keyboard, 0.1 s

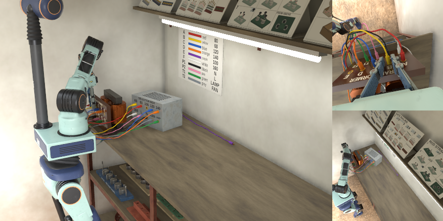R -443 833 2640, 9 100 3, -47 1 88, 25. Base. Camera 966, 0 31 95, 100 1 0

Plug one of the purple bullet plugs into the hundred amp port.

> a1 r9 s11 z3
